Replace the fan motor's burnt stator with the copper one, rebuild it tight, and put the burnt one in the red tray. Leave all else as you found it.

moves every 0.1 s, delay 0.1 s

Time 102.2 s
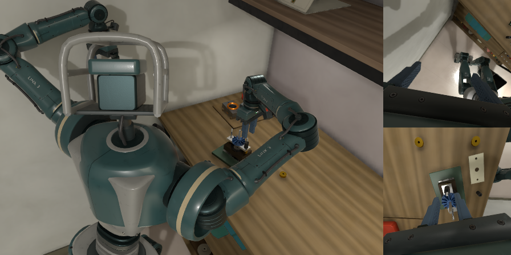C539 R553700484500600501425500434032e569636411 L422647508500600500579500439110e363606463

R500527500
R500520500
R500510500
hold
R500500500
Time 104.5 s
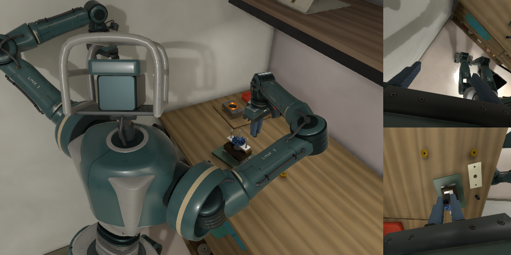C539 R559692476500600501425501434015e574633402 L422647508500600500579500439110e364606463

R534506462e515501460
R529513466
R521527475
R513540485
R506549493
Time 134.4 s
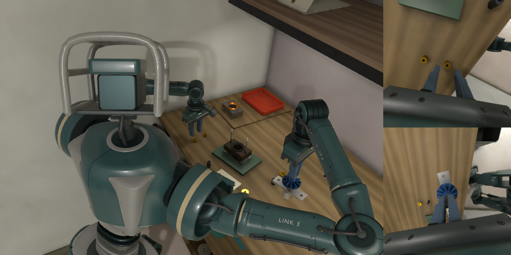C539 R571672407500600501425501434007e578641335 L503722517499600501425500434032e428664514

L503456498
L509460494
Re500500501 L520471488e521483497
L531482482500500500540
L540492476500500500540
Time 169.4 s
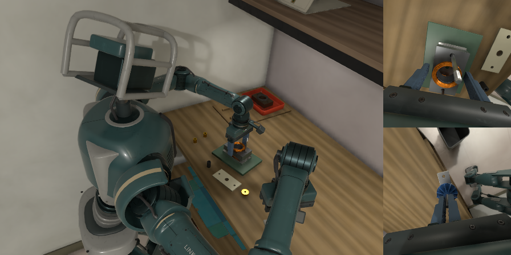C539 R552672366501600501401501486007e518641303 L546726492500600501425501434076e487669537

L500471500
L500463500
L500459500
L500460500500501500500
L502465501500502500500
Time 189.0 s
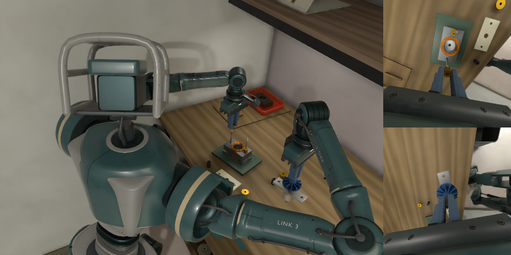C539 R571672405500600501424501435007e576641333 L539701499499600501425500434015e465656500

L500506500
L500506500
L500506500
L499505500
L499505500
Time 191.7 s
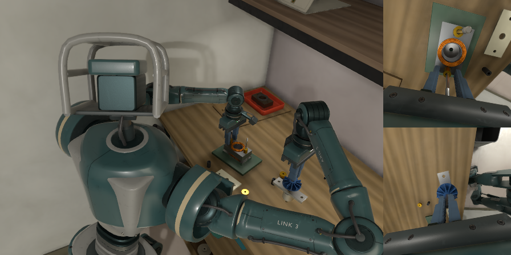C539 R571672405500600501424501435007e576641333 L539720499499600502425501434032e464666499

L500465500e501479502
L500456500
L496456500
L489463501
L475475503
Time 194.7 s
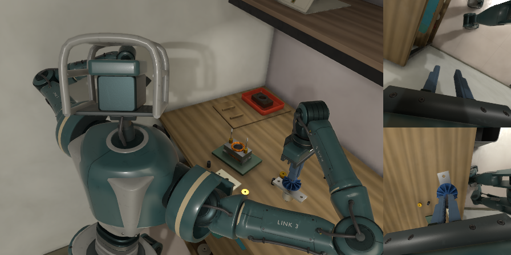C539 R570672406500600501424501435007e577641335 L442685508499600500425500434032e372653500

R482505541
R480506547
R479506549e504479549
R479506550e500480551
R479506550500499500500
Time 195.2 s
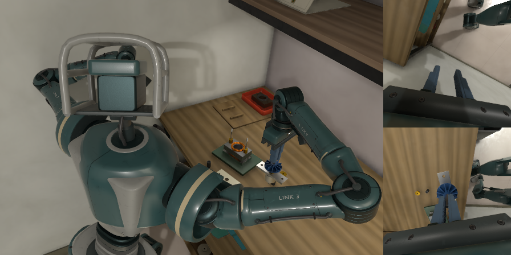C539 R562675426500600501424501435007e580631356 L442685509499600500425500434032e372653500

R479506550
R478506550
R478505549
R479505550e484495550
R481505550e481497549
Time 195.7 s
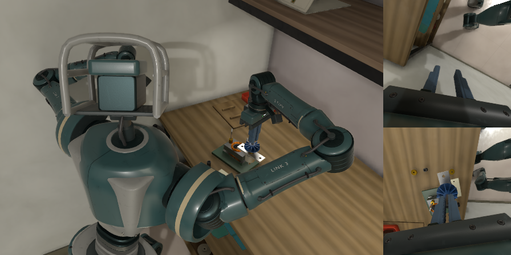C539 R549679455500600501425500434007e577626385 L442685509499600500425500434032e372653500

R484505550e479501547
R493503549e478504542
R502502546
R508502540
R510504532
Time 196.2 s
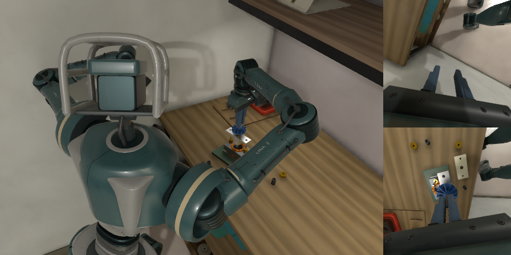C539 R542682479499600501425500434007e565627409 L442685509499600500425500434032e372653500

R508508520
R505512510
R503509503
hold
hold
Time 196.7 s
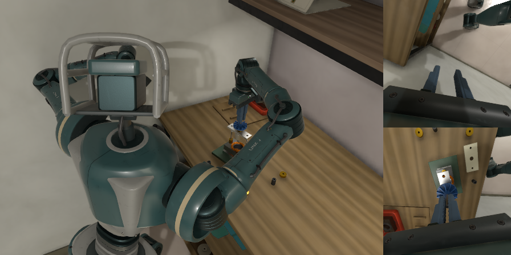C539 R546687492499600501425500434007e561631417 L442685509499600500425500434032e372653500

hold
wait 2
R500500500
R500502500
R500504500
R500505499
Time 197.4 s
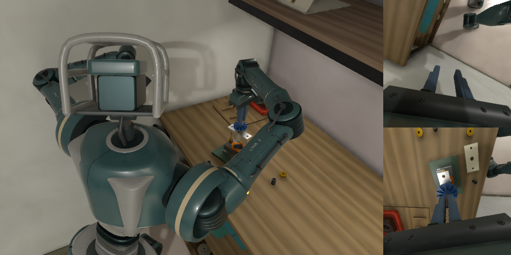C539 R546688491500600501425500434007e561632417 L442685509499600500425500434032e372653500

R500505499
R500505500
R500505500
R500505500
R500504500
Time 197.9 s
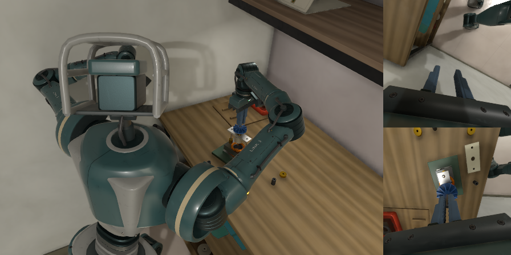C539 R546691491500600501425500434007e561633417 L442685509499600500425500434032e372653500

R500504500
R500504500
R500505500
R500505500
R500505500
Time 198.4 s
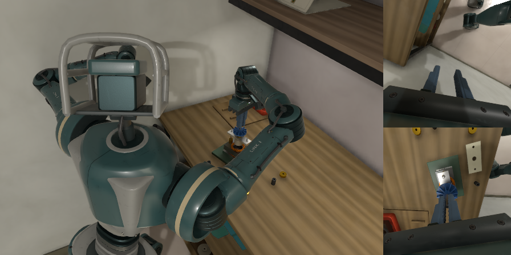C539 R546694491500600501425500434007e562635417 L442685509499600500425500434032e372653500

R500504500
R500504500
R500504500
R500505499
R499505499
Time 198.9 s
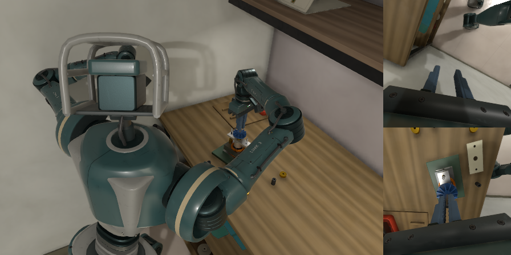C539 R546697492500600501425500434007e562636418 L442685509499600500425500434032e372653500

R500504500
R500504500
R500505500
R500505500
R500505500
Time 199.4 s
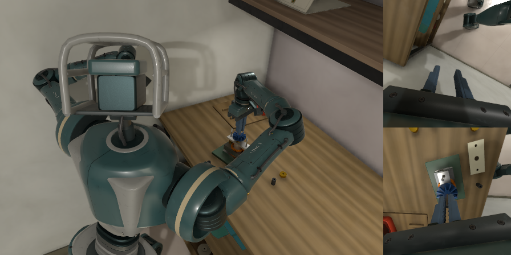C539 R546700491500600501425500434007e562637418 L442685509499600500425500434032e372653500

R500505500
R500504500
R500504500
R500505500
R499505500
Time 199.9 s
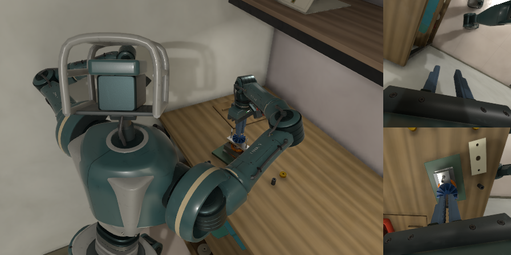C539 R546703491500600501425500434007e563639418 L442685509499600500425500434032e372653500

R500505500
R500503500
hold
hold
R500501500
R500503500
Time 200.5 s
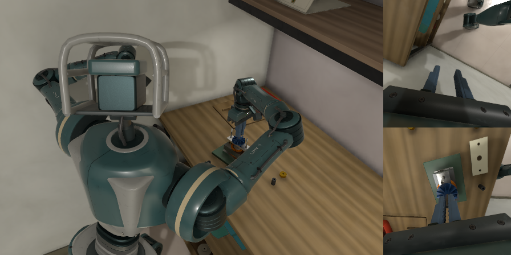C539 R546705492500600501425500434007e563640418 L442685509499600500425500434032e372653500

hold
R500501500500500500517
hold
hold
hold
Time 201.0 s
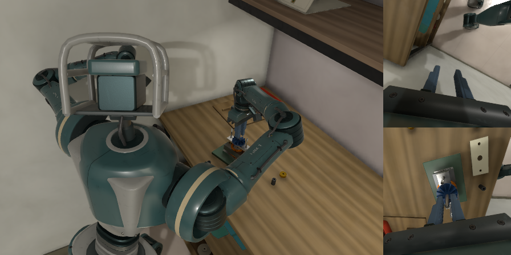C539 R546706492500600501425500434021e563641418 L442685509499600500425500434032e372653500

hold
hold
R500492500
R500483499
R501475498
R504473495
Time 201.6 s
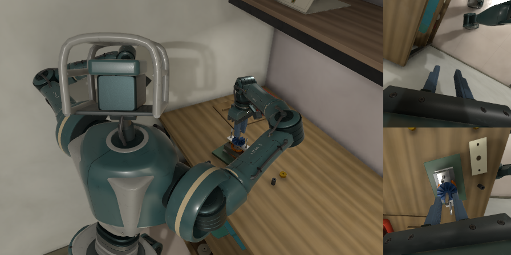C539 R546703491500600501425500434024e563639418 L442685509499600500425500434032e372653500

R511480488
R517490480500500500508e514490479
R525496471
R530499465
R533500463
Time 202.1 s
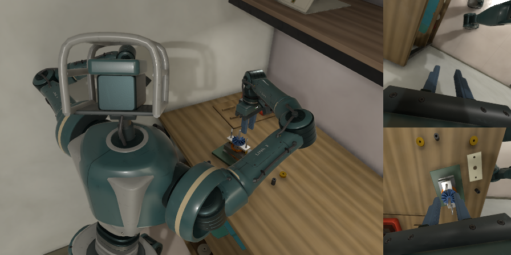C539 R552694485500600501425501434029e568633409 L442685509499600500425500434032e371653500

R533501463
R532503463
R531507464
R526516470
R520527477e508510479
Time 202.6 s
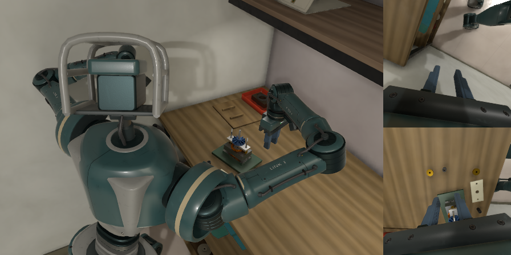C539 R571695463500600502425501434032e579635388 L442685509499600500425500434032e371653500

R512539487e505513490
R506545494e504518498
R502546498e503520503
R500542499e501516507
R500532500e500511507
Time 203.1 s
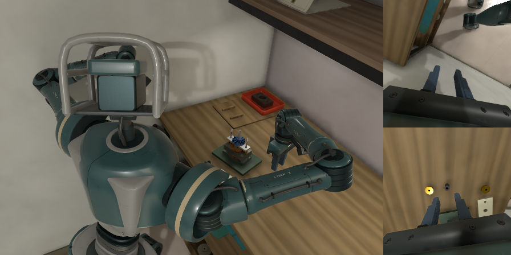C539 R577716456500600501425501434032e582643383 L442685509499600500425500434032e372653500

R500520501e500508505
R500510500e501506500
hold
hold
hold
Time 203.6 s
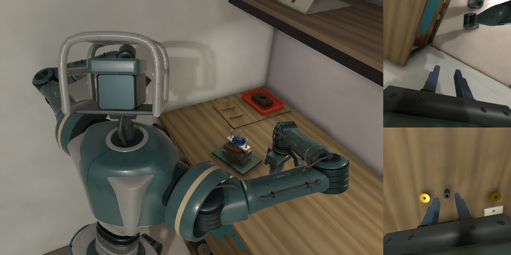C539 R577726456500600501425501434032e582647384 L442685509499600500425500434032e371652500

hold
hold
R500508501
R500515501
R500518500
R500516500
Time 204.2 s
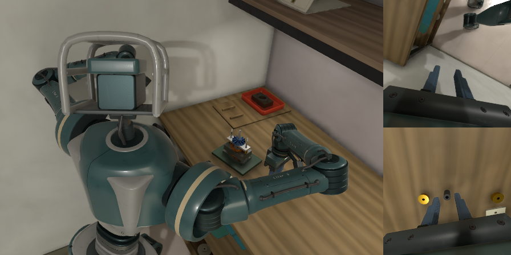C539 R577729456500600501425501434032e582649385 L442685509499600500425500434032e371652500

R500510500
hold
hold
R500499500500500500479
hold
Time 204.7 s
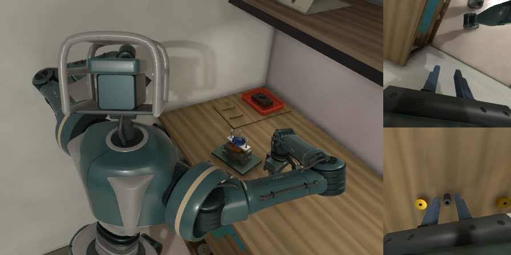C539 R577734456500600501425501434032e582651386 L442685509499600500425500434032e371652500

hold
hold
hold
hold
R500500500500500500495
R500500500500500500504
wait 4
R500491500
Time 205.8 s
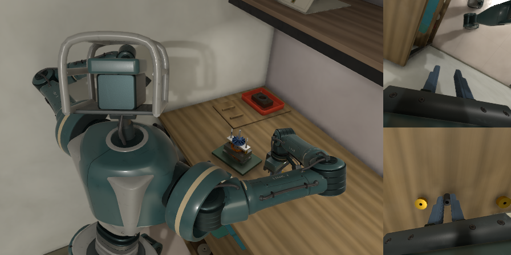C539 R577733456500600501425501434015e582651386 L442685509499600500425500434032e371652500

R500480500
R499468500
R499460500
R500456500
R500455500e497477495
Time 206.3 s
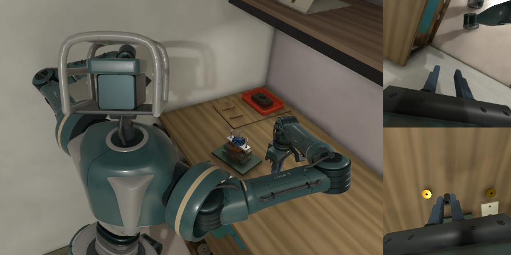C539 R577718456500600501425501434015e583646383 L442685509499600500425500434032e371652500

R499455501e496478497
R497456503
R491462510
R484470519
R475482529
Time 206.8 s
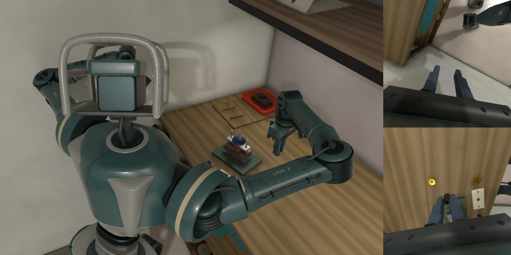C539 R574696459500600501425501434015e581636383 L442685508499600500425500434032e372653500

R468492537
R465498540
R466500539e479496541
R472504532
R479508525
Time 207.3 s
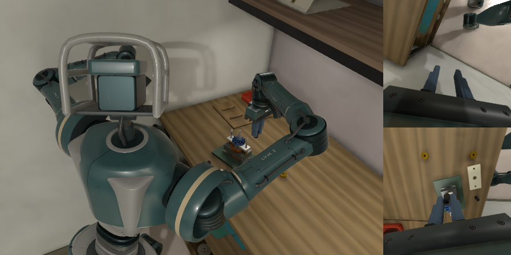C539 R557692479500600501425500434015e572632403 L442685509499600500425500434032e372653500

R488514514
R496516506
R499511501
hold
hold
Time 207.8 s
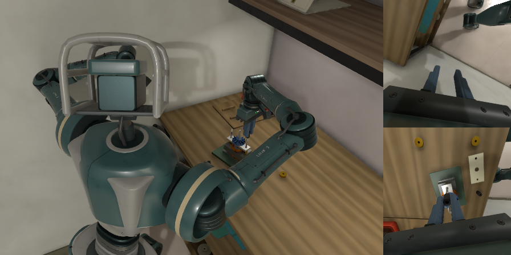C539 R552698484500600501425500434015e568635410 L442685509499600500425500434032e372653500

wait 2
R501502500
R501505500
R500506500
R500506500
R500506500
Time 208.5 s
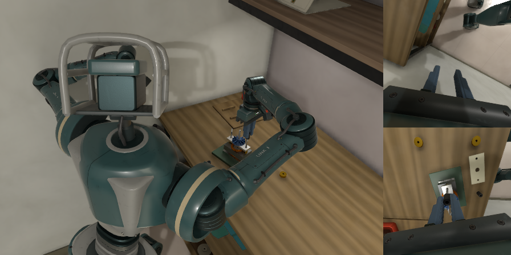C539 R553700484500600501425500434015e568636410 L442685509499600500425500434032e371653500

R500506500
R500506500
R500506500
R500506500
R500505500
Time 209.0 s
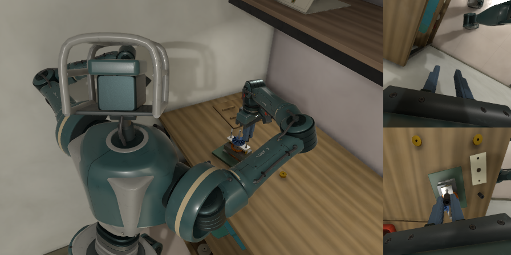C539 R553703484500600501425500434015e568638411 L442685509499600500425500434032e371653500

R500503500
hold
hold
R500506500
R500512500
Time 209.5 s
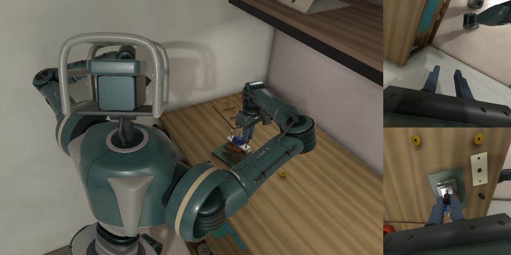C539 R553704484500600501425500434015e568638411 L442685509499600500425500434032e371653500

R500514500
R500511500
R500509500
R500507500
R500504500
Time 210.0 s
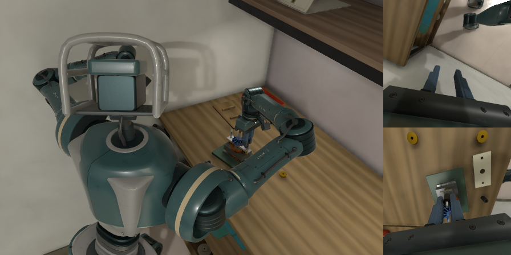C539 R553710484500600501425500434015e569641411 L442685509499600500425500434032e372653500

R500502500500500500517
hold
hold
hold
hold
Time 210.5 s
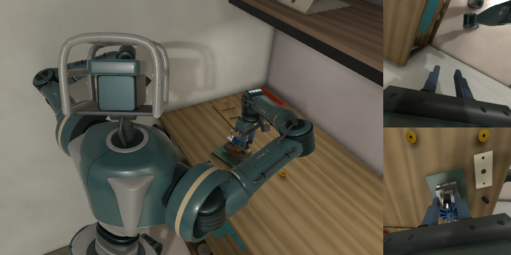C539 R553712484500600501425500434031e569642412 L442685509499600500425500434032e372653500

hold
R500490500
R500480500
R500469500
R498463500
R492468499
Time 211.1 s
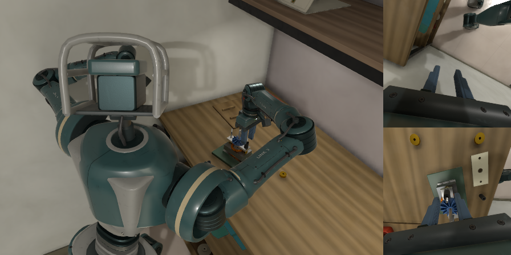C539 R553704484500600501425501434032e569638411 L442685509499600500425500434032e371653500

R482479498
R468490496
R457497495e491490507
R451501494e489490509
R449504493
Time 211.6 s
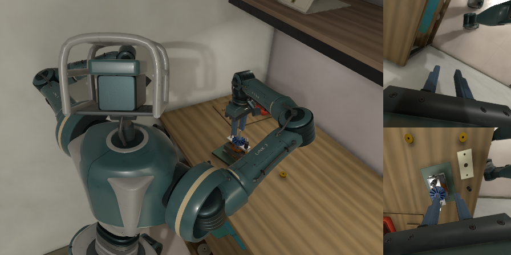C539 R540694482500600501425501434032e566632412 L442685509499600500425500434032e372653500

R454512494
R462523495
R475537497
R487546498
R495549499
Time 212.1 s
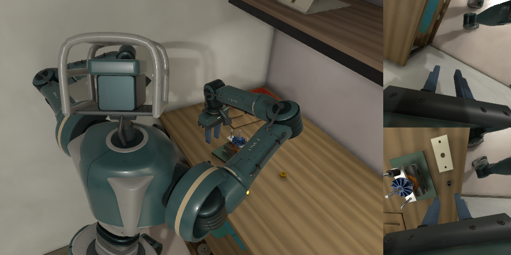C539 R518701479500600501425500434032e560633419 L442685509499600500425500434032e371653500

R498547500
R500536500
R501523500e498509504
R501511500
hold
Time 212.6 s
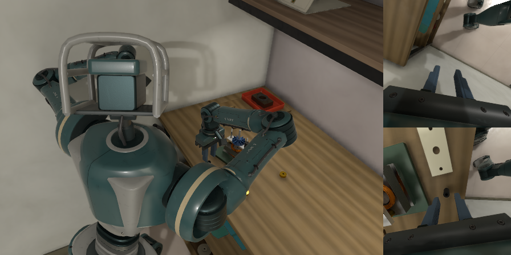C539 R516725479500600501425500434032e559644423 L442685509499600500425500434032e371653500

hold
hold
R500508500
R500515501
R500518501
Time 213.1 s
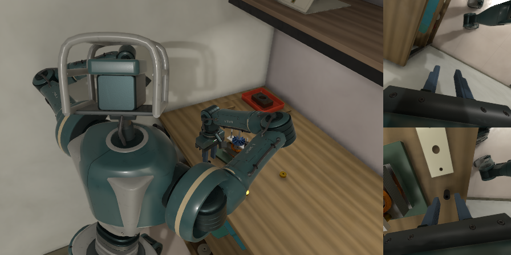C539 R516728479500600501425500434032e559645423 L442685509499600500425500434032e371653500

R500516500
R500510500
hold
hold
R500500500500500500480
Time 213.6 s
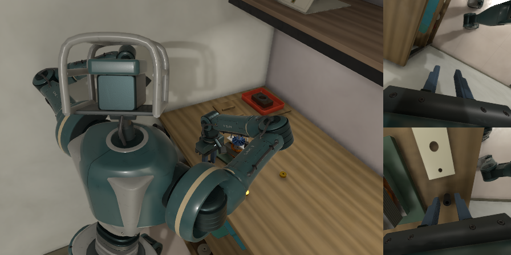C539 R516734480500600501425500434032e558649424 L442685509499600500425500434032e371653500

hold
hold
hold
R500500500500500500494
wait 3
R500491500
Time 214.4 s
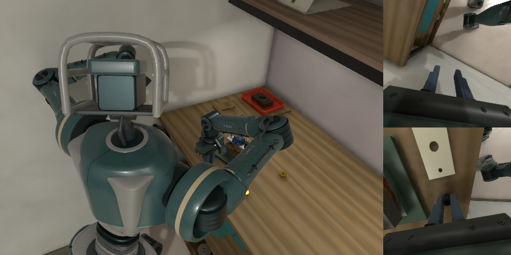C539 R516734480500600501425500434015e558649424 L442685509499600500425500434032e371653500

R500481500
R500471500
R500464499
R500459499
R500458500
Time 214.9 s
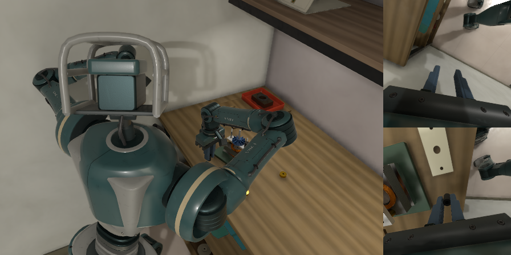C539 R516724479500600501425500434015e559642422 L442685509499600500425500434032e371653500

R500458501
R501459501
R506462505
R513466511
R522476519
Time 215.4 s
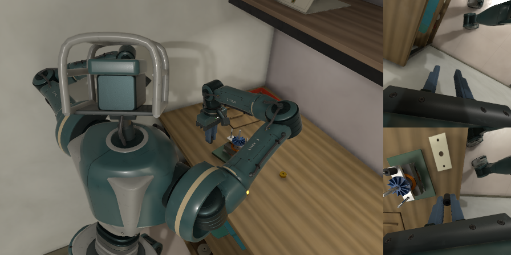C539 R518700480500600501425500434015e560632419 L442685509499600500425500434032e371653500

R530486526e494499505
R535495530
R535499530
R529505524
R521510518
